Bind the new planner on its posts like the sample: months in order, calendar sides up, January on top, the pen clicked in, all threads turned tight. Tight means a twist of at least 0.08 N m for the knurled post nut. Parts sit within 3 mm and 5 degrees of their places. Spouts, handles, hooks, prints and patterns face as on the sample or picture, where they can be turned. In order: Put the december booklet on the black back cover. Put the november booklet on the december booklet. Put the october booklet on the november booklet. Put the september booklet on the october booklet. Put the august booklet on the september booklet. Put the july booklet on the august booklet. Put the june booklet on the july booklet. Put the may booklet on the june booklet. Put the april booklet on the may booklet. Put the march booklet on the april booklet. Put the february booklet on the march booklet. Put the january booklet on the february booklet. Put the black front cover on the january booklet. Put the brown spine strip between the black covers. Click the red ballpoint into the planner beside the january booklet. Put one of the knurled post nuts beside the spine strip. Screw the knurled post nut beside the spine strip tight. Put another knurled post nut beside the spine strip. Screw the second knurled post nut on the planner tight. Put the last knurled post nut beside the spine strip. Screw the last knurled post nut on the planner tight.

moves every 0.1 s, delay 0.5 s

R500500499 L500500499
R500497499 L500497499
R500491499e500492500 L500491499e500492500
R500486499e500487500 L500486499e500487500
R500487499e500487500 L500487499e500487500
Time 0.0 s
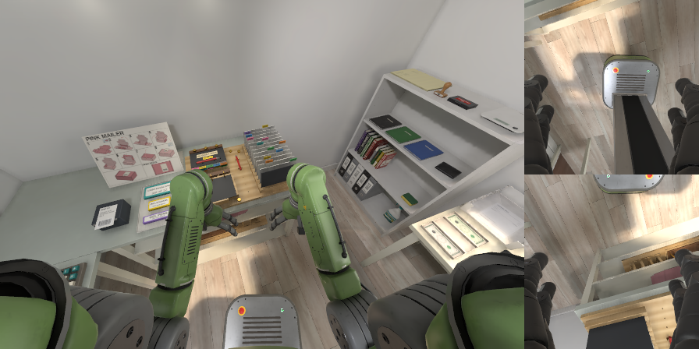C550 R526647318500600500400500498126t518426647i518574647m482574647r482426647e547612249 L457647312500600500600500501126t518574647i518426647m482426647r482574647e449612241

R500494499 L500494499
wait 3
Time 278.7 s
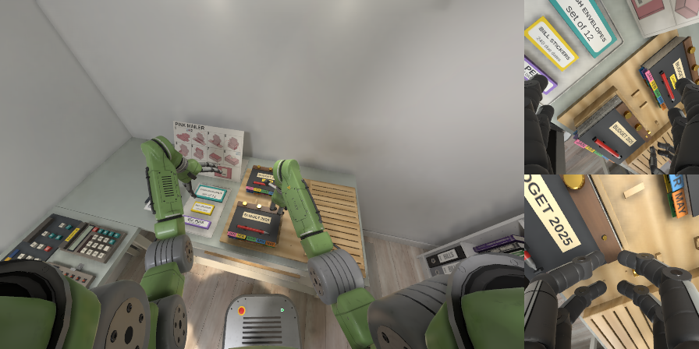C550 R520670345501600501562499578014t519485646i518515647m482514646r482485646e541614270 L437648366528593525571463560126t518574647i518426647m482426647r482574647e439622282

R515524497500533500500
R508528497500530500500
R506526498500528500500
R504522498500522500500
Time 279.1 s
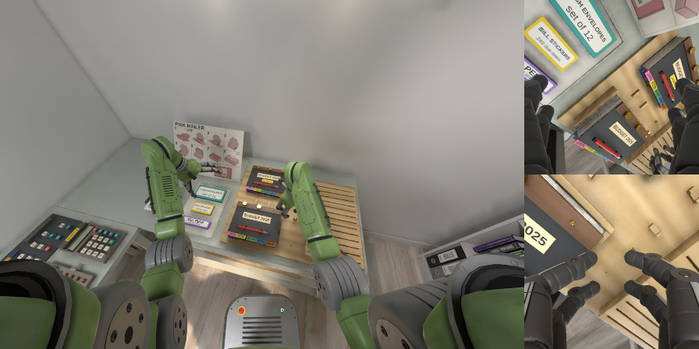C550 R531672342500600500590500543027t519478646i518522647m482522646r482479646e545617266 L437648366528593525571463560126t518574647i518426647m482426647r482574647e439622282

R503515499500516500500
R502508499501509500500
hold
hold
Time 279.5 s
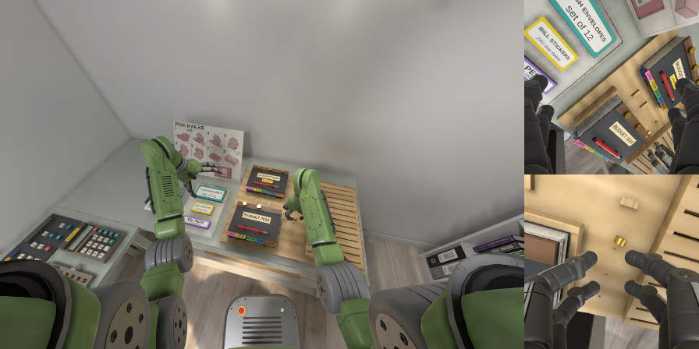C550 R537682341500600500600500497028t519478646i518522647m482522646r482478646e546623265 L437648366528593525571463560126t518574647i518426647m482426647r482574647e439622282

hold
hold
hold
hold
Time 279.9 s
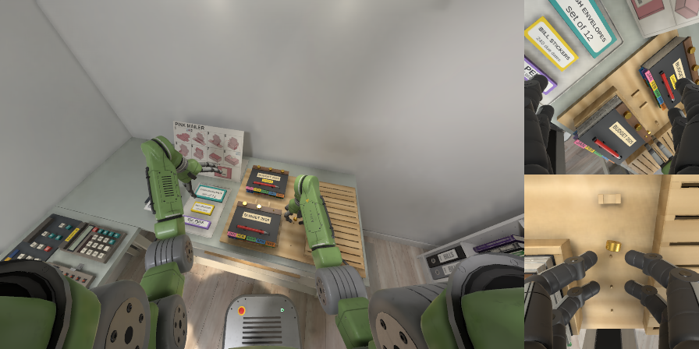C550 R538688341499600500597501477028t519478646i518522647m482522646r482478646e546625264 L437648365528593525571463560126t518574647i518426647m482426647r482574647e439622282

hold
R500503500500503500500
R500506500500507499500
R499509499500510499500
R499510499500511500500
R499511499500510500500
R500510499500508500500
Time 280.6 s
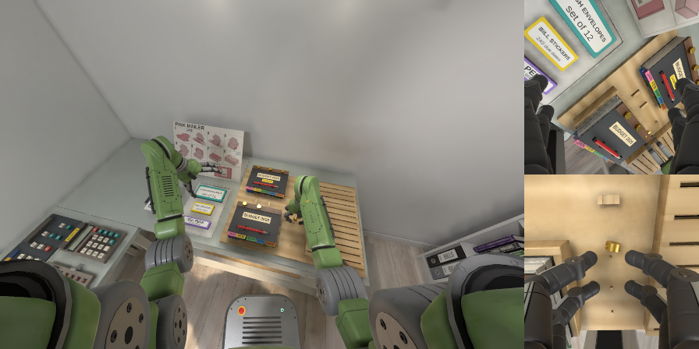C550 R538688341500600500597500477028t519478646i518522647m482522646r482478646e546625264 L437648366528593525571463560126t518574647i518426647m482426647r482574647e439622282

R500510499500505500500
R500510499
R500510499
R500509499
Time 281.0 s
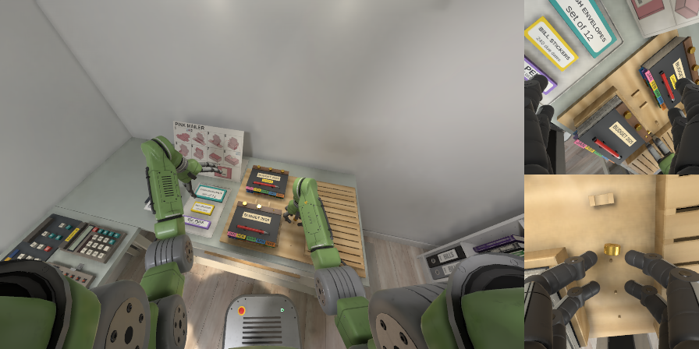C550 R538691341500600500594500465028t519478646i518522647m482522646r482478646e546627265 L437648366528593525571463560126t518574647i518426647m482426647r482574647e439622282

R500505499
hold
hold
Rt500502500i500497500m500497500r500502500
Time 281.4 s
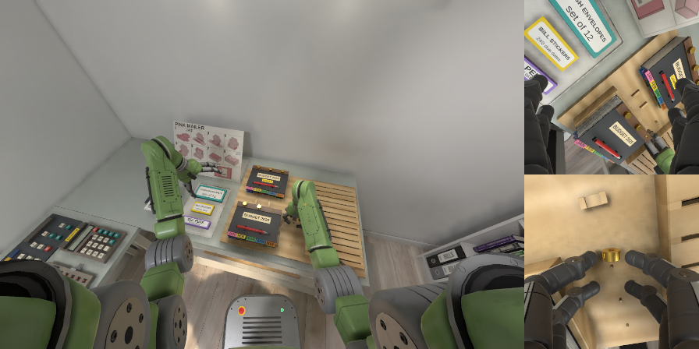C550 R538696342501600499590499457028t519478646i518522647m482522646r482478646e546628265 L437648366528593525571463560126t518574647i518426647m482426647r482574647e439622282

R501500499t500504500i500495500m500495500r500505500
Rt500504500i500495500
Rt500504500i500495500m500495500r500505500
Rt500504500i500495500m500495500r500505500
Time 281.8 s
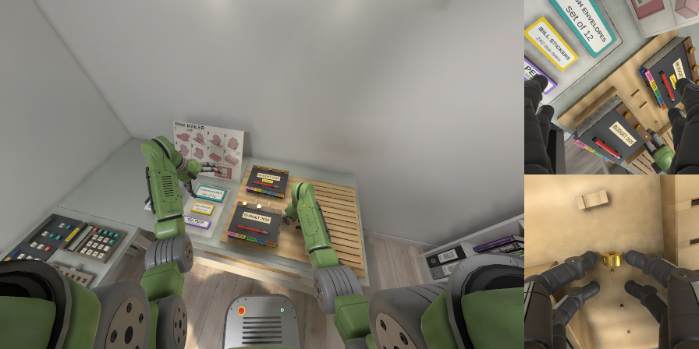C550 R538698342501600500590499457028t519478646i518522647m482522646r482478646e546629265 L437648366528593525571463560126t518574647i518426647m482426647r482574647e439622282

Rt499500500i500499500m500499500r500501500
Rt500503499i500493498m500494498r500505498
Rt500507497i500488495m500491496r500509496
Rt500509496i500486494m500488495r500512495
Rt500509497
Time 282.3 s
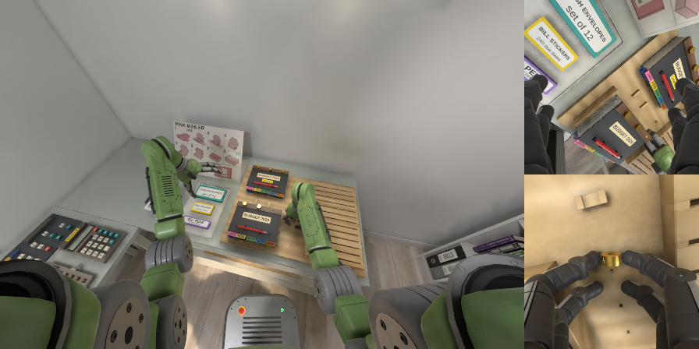C550 R538698342501600500590499457018t519483646i518517647m482517647r482484646e546629265 L437648366528593525571463560126t518574647i518426647m482426647r482574647e439622282

Rt500509497i500488496
Rr500504499
hold
hold
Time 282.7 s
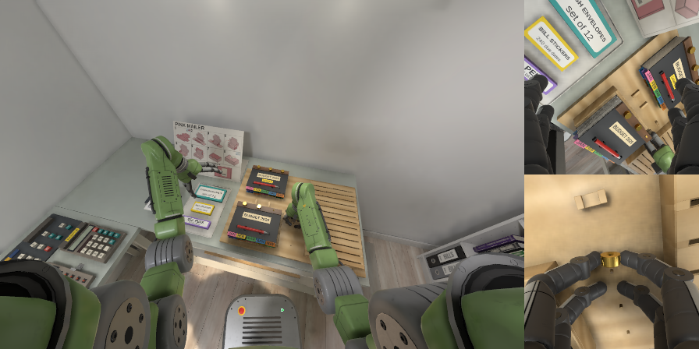C550 R538699341501600499590499457014t519484646i518514646m482510644r482490644e546629265 L437648366528593525571463560126t518574647i518426647m482426647r482574647e439622282

R500489499
R500479499500501500500
R499475499500506500500
R499477498500512500500
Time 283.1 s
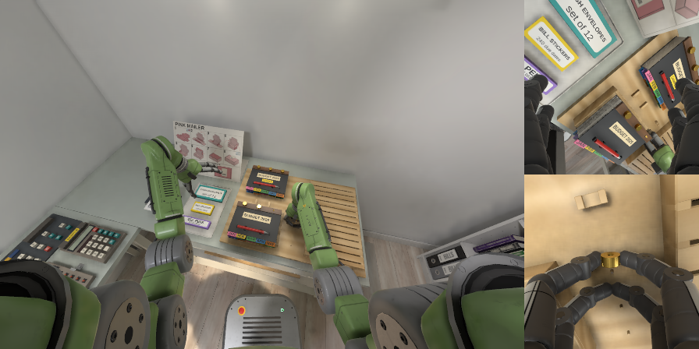C550 R538699341500600499590499457014t519485646i518514646m482507643r482494643e546629265 L437648366528593525571463560126t518574647i518426647m482426647r482574647e439622282

R498480498500520500500
R497483498500526500500
R496485499500530500500
R496485499500532500500
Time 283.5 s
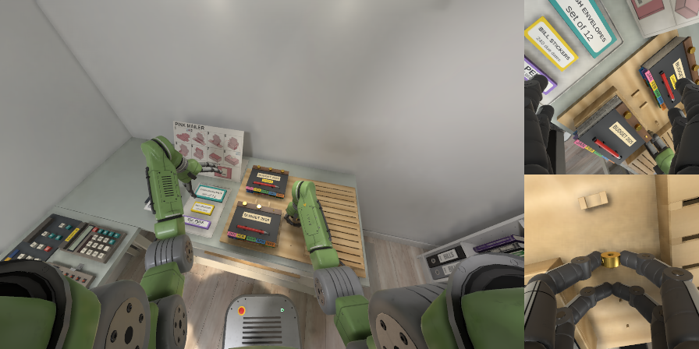C550 R538694341500600500590499457014t519485646i518514646m482507643r482494643e546628265 L437648365528593525571463560126t518574647i518426647m482426647r482574647e439622282

R497484498500533500500
R497484498500533500500
R496484498500532500500
R496484498500532500500
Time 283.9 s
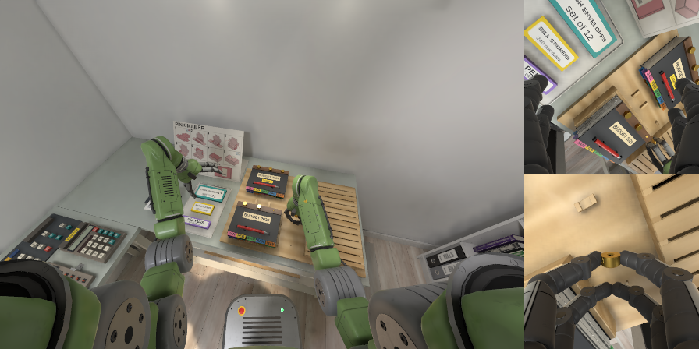C550 R537685341500600500572500431014t519485646i518514646m482507643r482494643e546626265 L437648366528593525571463560126t518574647i518426647m482426647r482574647e439622282

R496484498500533500500
R496485498500533500500
R492489497500532500500
R488494497500532500500
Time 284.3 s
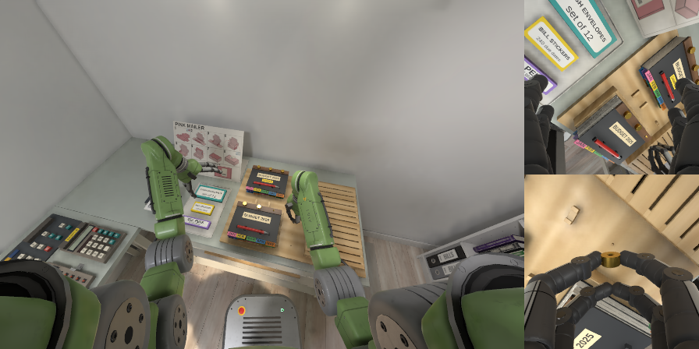C550 R535679341500600500532500405014t519485646i518514646m482507643r482494643e545626265 L437648366528593525571463560126t518574647i518426647m482426647r482574647e439622282

R484497496499533500500
R483499496500533500500
R482500496500532500500
R481500496500532501500
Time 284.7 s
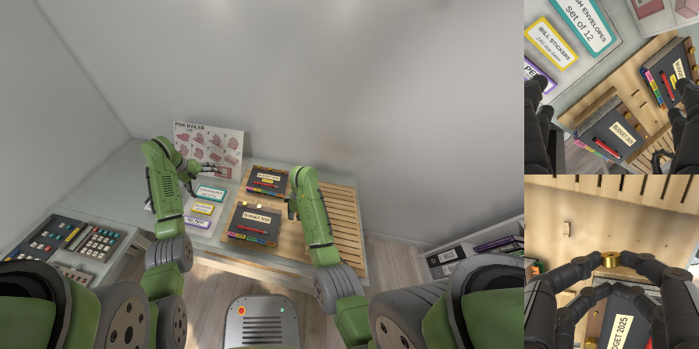C550 R533672340500600500485500401014t519485646i518514646m482507643r482494643e545626265 L437648366528593525571463560126t518574647i518426647m482426647r482574647e439622282

R481499496500533501500
R481500496500533500500
R481500496500533500500
R482500496500532500500
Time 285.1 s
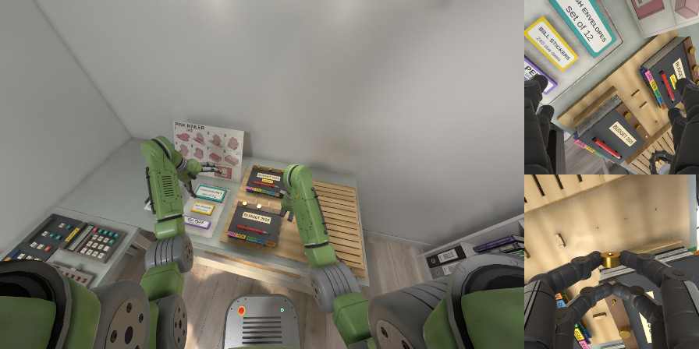C550 R526672339501600500441500419014t519485646i518514646m482507643r482494643e543628266 L437648366528593525571463560126t518574647i518426647m482426647r482574647e439622282

R482500496500532500500
R482500497501532501500
R482502496502532501500
R483503496505529500500
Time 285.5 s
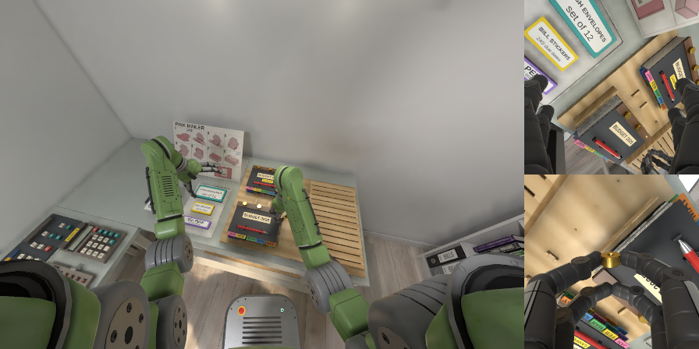C550 R519672338500600500413500450014t519485646i518514646m482507643r482494643e541630267 L437648366528593525571463560126t518574647i518426647m482426647r482574647e439622282

R490508496516518498500e502513477
R497511496526507495500
R500508493531501493500
R500502492533500493500
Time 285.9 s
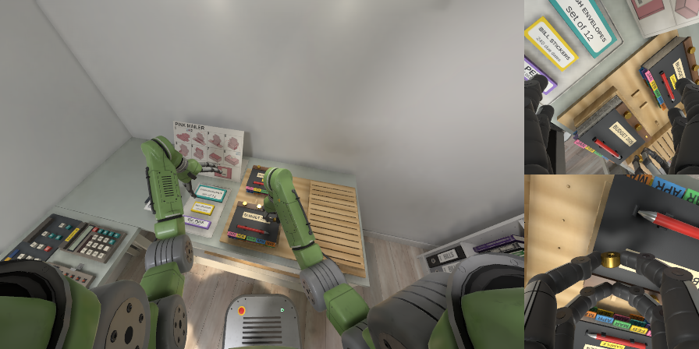C550 R510672337500600500400500500014t519485646i518514646m482507643r482494643e538633268 L437648365528593525571463560126t518574647i518426647m482426647r482574647e439622282

R499500492533500493500
R499499493532500493500
R499500493532500493500
R499501493532499493500
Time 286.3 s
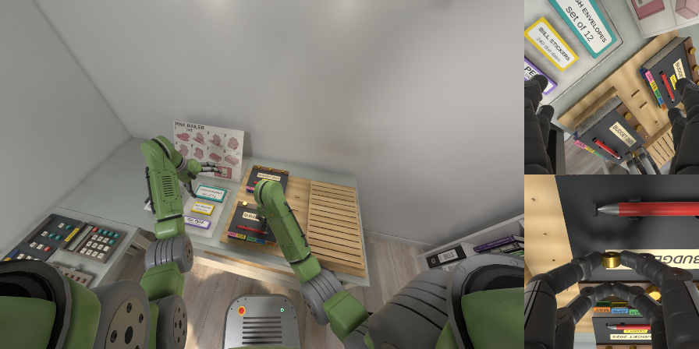C550 R507675336506598520403501523014t519485646i518514646m482507643r482494643e540637259 L437648365528593524571463560126t518574647i518426647m482426647r482574647e439622282

R499501494529499494500
R500500494525499495500
R499500495519500496500
R499501496514500497500
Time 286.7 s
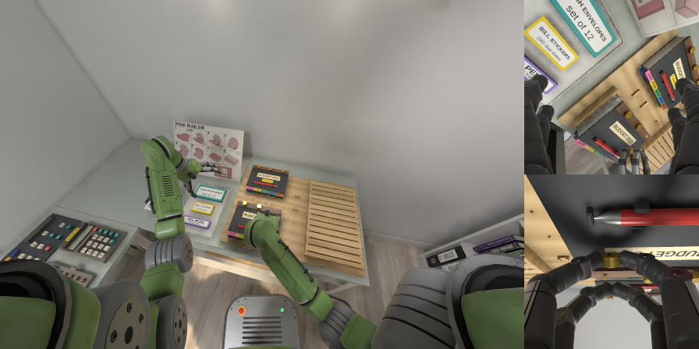C550 R506675335517574566403501523014t519485646i518514646m482507643r482494643e553643241 L437648366528593525571463560126t518574647i518426647m482426647r482574647e439622283

R500502498
R501504499503500500500
R501504500501500500500
R501504499t500506498i501491497m500497499r500503499
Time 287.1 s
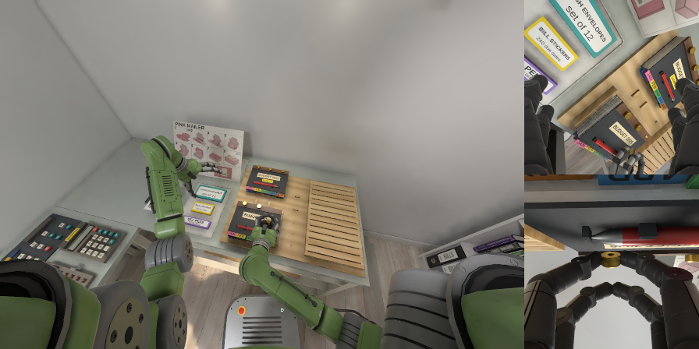C550 R506675333521541589403500522014t519485646i518514646m482507643r482494643e559643239 L437648366528593525571463560126t518574647i518426647m482426647r482574647e439622283

Rt500502499i500497499m500499500r500501500
Rt500499500i500501500m500501500r500499500
Rt500499500i500501500m500501500r500499500
Rt500498500i500502500m500502500r500498500
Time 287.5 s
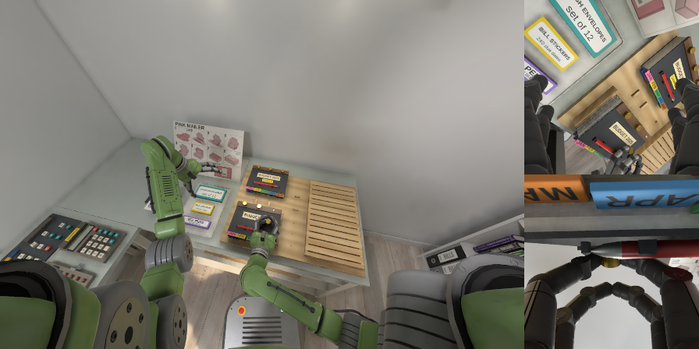C550 R506676333521532592403500522014t519485646i518514646m482507643r482494643e560644239 L437648366528593525571463560126t518574647i518426647m482426647r482574647e439622283

Rt500498500i500502500m500503500r500497500
Rt500495500i500505500m500508501r500492501
Rm500510502r500490502
Ri500504500m500510502r500490502
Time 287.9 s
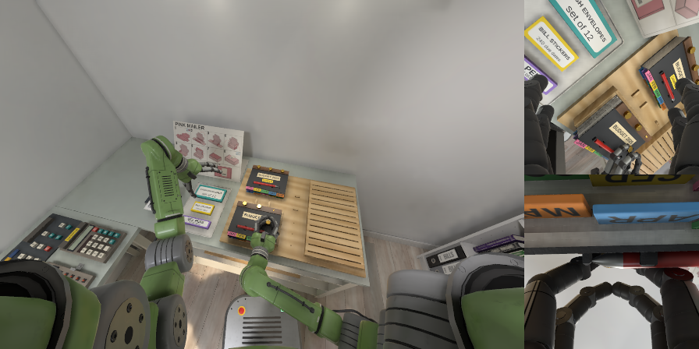C550 R506676333521532592403500522016t519484646i518515647m482507643r482493644e559644239 L437648366528593525571463560126t518574647i518426647m482426647r482574647e439622283

Rm500507502r500492502
hold
Rm500503501
hold
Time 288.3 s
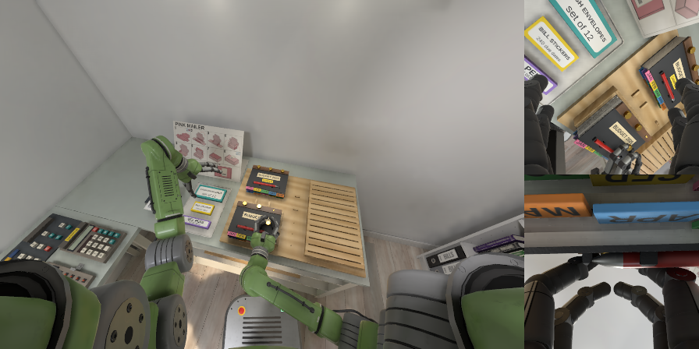C550 R506676333521532592403500522021t519481646i518518647m482511644r482490644e559644239 L437648366528593525571463560126t518574647i518426647m482426647r482574647e439622283

hold
hold
R501494500497501501500r500499500
R501488501494501501500
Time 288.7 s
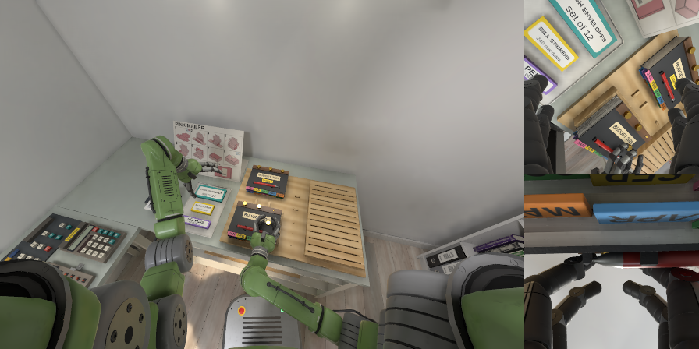C550 R506676333521532592403500522028t519478646i518522647m482521646r482479646e559644239 L437648366528593525571463560126t518574647i518426647m482426647r482574647e439622283

R500486501491500502500
R501488501489499503500
R502491502485500504500
R502495503480501504500
R501496504475501505500
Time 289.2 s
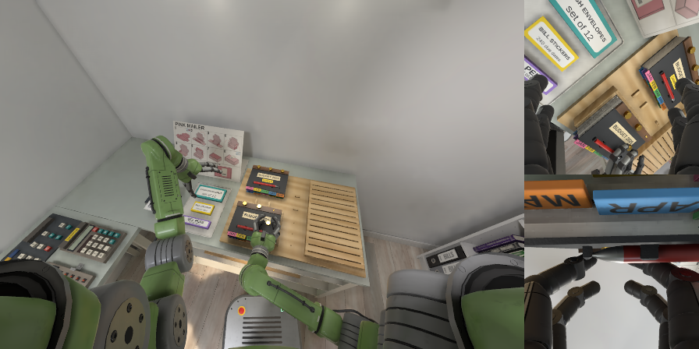C550 R506674333522536591403500523028t519478646i518522647m482522646r482478646e559644239 L437648366528593525571463560126t518574647i518426647m482426647r482574647e439622283

R501496504472500507500
R501495505470500508500
R502496505469500507500
R502496506468500507500
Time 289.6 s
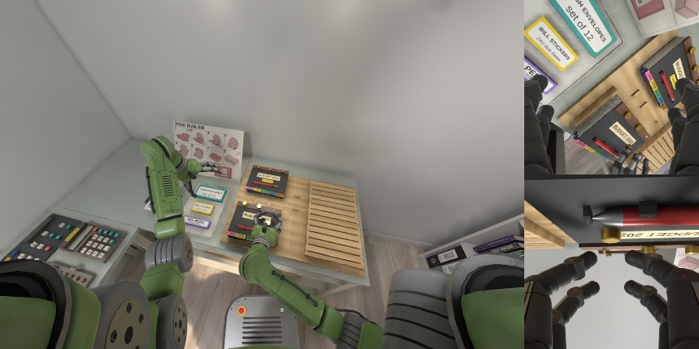C550 R506671334519556581403501523028t519478646i518522647m482522646r482478646e557643239 L437648366528593525571463560126t518574647i518426647m482426647r482574647e439622283

R502497506469500507500
R501497505472500506500
R501497504476500505500
R502497503481500505500
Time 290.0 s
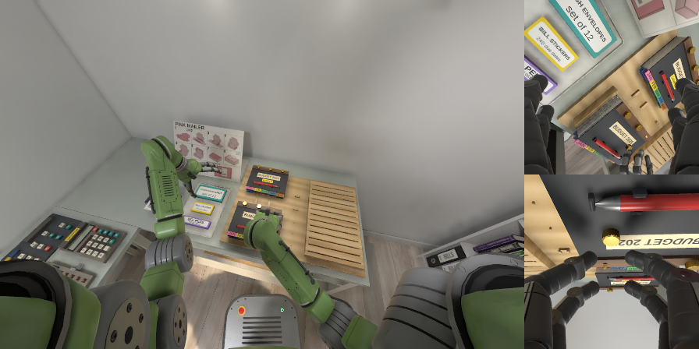C550 R506671335513583555403500523028t519478646i518522647m482522646r482478646e549642244 L437648366528593525571463560126t518574647i518426647m482426647r482574647e439622283

R502498501487500504500
R501499499493500502500
hold
hold
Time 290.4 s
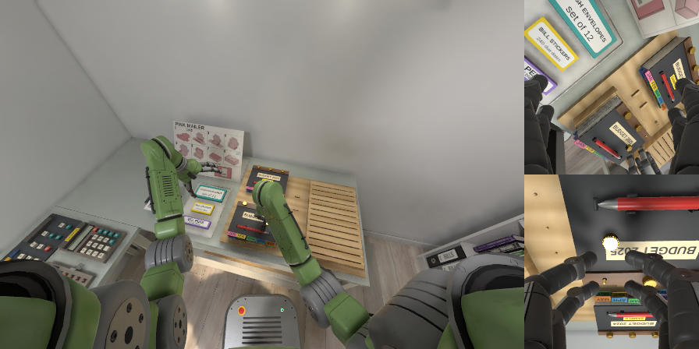C550 R506670336505599516403501523028t519478646i518522647m482522646r482478646e539636261 L437648366528593525571463560126t518574647i518426647m482426647r482574647e439622282

hold
hold
hold
R501501499
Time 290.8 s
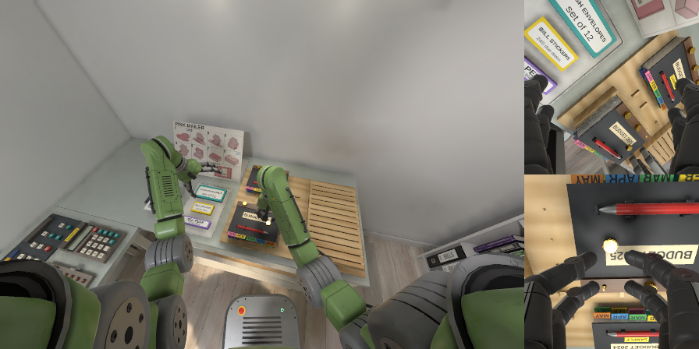C550 R506670337500600499403500523028t519478646i518522647m482522646r482478646e537631270 L437648365528593525571463560126t518574647i518426647m482426647r482574647e439622282

hold
hold
hold
R502508499
R502516499501500500500
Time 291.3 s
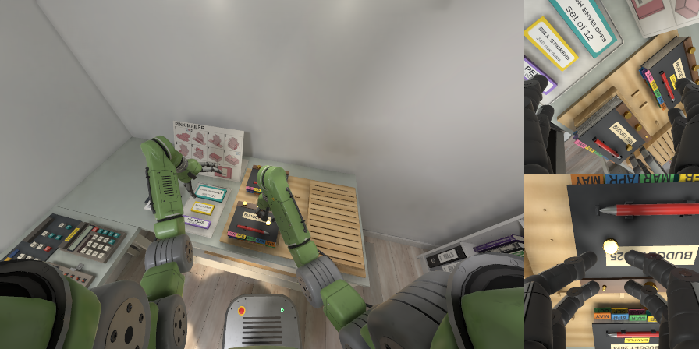C550 R507670337500600499403500523028t519478646i518522647m482522646r482478646e537631270 L437648366528593525571463560126t518574647i518426647m482426647r482574647e439622282

R502517499
R501514499
R501512499
R500510499
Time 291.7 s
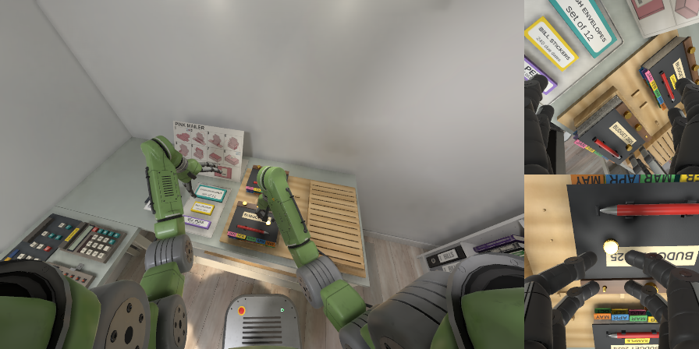C550 R507671337500600500403500523028t519478646i518522647m482522646r482478646e537631270 L437648366528593525571463560126t518574647i518426647m482426647r482574647e439622282

R500506499
hold
hold
Rt500502500i500498500m500498500r500502500
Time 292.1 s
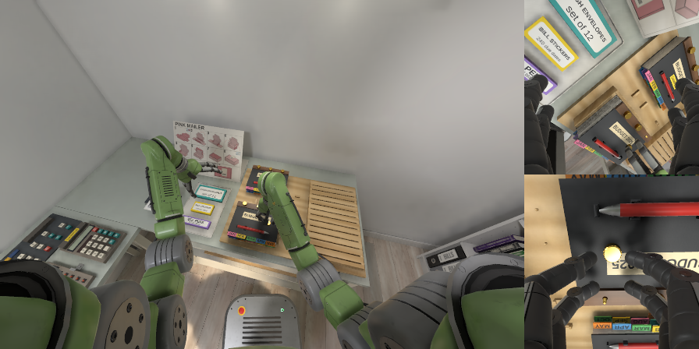C550 R507678337500600500403500523028t519478646i518522647m482522646r482478646e538635268 L437648365528593525571463560126t518574647i518426647m482426647r482574647e439622282

Rt500504500i500495500m500496500r500504500
hold
Rt500504500m500496500r500504500
Rt500504500i500496500m500496500r500504500
Rt500504500i500496500m500496500r500504500
Rt500501500i500499500m500499500r500501500
